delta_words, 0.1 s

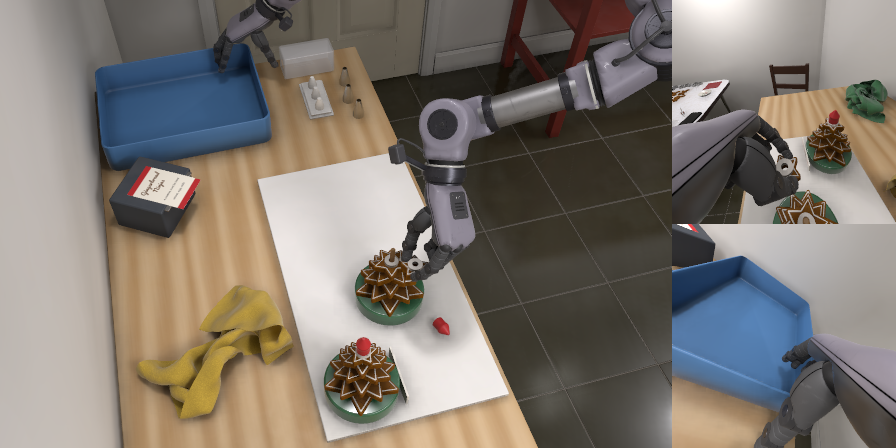R -204 1010 1266, 0 100 0, -100 0 -5, 96, tips 15 -12 123, 26 105 124, 5 106 125, -16 106 122, -40 102 103. L 115 894 633, -42 89 -17, -48 -6 88, 12, tips 14 -27 124, 22 -62 125, 5 -44 63, -12 -42 56, -28 -39 52. Base. Camera 1062, -1 78 63, 100 1 0

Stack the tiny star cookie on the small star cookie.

R right 0 L left 23 up 7 away 33 cw 3 close 12t503483496i499517494m500500500r500500500l500499499 B500500500
